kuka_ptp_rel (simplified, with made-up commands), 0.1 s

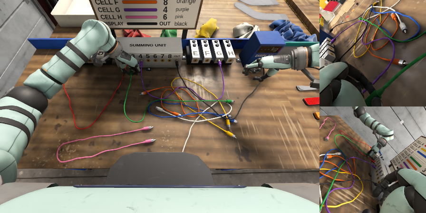R joints 22 84 -21 102 151 -68 -50, 427 -320 142, 8 28 -96, 28 91 29, 14, tips 14 21 91, 14 58 91, 6 36 62. L joints 54 38 -37 83 110 -97 -20, 512 125 58, 0 10 -99, -1 99 10, 2, tips 15 -28 90, 15 -48 92, 6 -37 53. Torso joints 272. Base. Head 0 57. Camera 110 -1 529, 46 0 -89, 0 -100 0

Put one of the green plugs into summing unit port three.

R: GRIP(13.2)
L: PTP_REL {A1 1.61, A2 -1.61, A3 -0.05, A4 -4.87, A5 0.66, A6 -0.69, A7 -2.65}
L: GRIP(0.0)
